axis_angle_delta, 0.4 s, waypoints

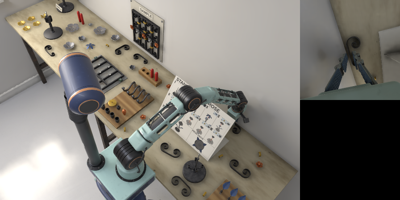R 709 -137 47, 23 1 -97, -97 0 -23, 21. Base. Camera -275 -489 1468, 40 45 -80, 74 -67 0

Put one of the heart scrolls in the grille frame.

position: 0.1 0.0 -1.6; rotation: 0.00 -0.99 0.11 0.1
base: 0.0 0.0 0.0
